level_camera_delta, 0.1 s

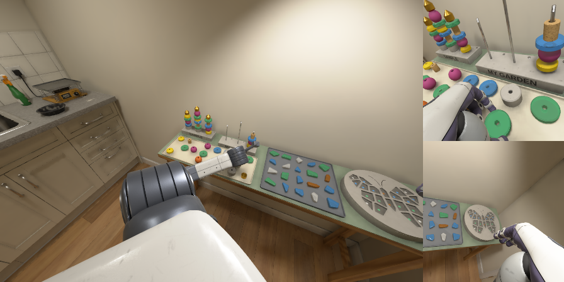R 365 185 138, 0 100 0, 89 0 46, 96, tips 15 -12 123, 21 106 124, 4 106 125, -13 107 122, -28 104 102. L 129 583 519, 30 94 15, 44 0 -90, 27, tips 16 -17 124, 15 -73 126, 7 -45 63, -10 -43 57, -22 -42 52. Base. Head 63 40. Camera 608, 0 64 77, 100 0 0

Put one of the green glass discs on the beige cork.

R500500500 L509468511500500500485t500495499i500506499m500501502r500501502l501501502 B500500500 E500500
